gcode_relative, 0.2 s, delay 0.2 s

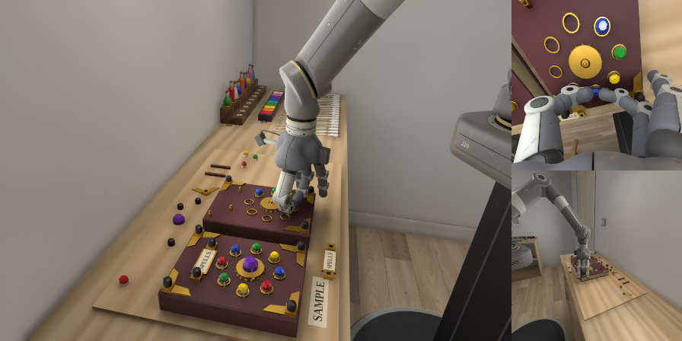R 451 -156 62, 0 0 -100, -73 -69 0, 7, tips 0 -18 159, 30 95 176, 0 13 161, -30 95 176. Base. Camera 707 467 502, -22 -85 -47, -97 24 3

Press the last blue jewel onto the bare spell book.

G91 G1 X-0.1 Y0.9 Z1.0 A0.0 B0.0 C0.0 S5.1
M100 (thumb) 0.0 -14.0 8.0
M100 (middle) 0.0 21.0 13.0
